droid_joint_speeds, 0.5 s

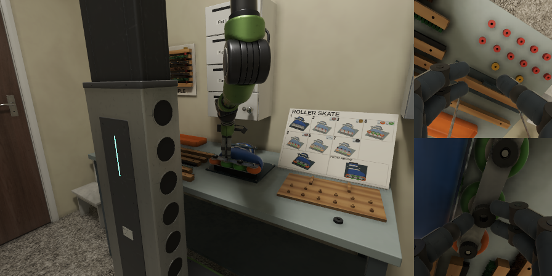R joints -39 -19 91 -16 -34 -154, 322 -43 95, -1 2 -100, -92 -40 0, 16, tips 0 -18 145, 12 16 146, -12 15 147. L joints 52 -17 121 -35 -84 -121, 219 500 278, 0 0 -100, -40 92 0, 28, tips 0 23 146, 12 -22 146, -12 -22 146. Torso joints 823. Base. Camera -499 -523 426, 79 56 -26, 58 -82 -3

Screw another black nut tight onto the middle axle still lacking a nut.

[-0.01, 0.01, -0.05, -0.02, 0.03, 0.03, 0.99, 0.000, 0.000, 0.000, 0.000, 0.000, 0.000, 0.000, 0.000, 0.000, 0.00, 0.00, 0.00, 0.00, 0.00, 0.00, 0.78, 0.000, 0.000, 0.000, 0.000, 0.000, 0.000, 0.000, 0.000, 0.000, 0.000, 0.000, 0.000, 0.000]
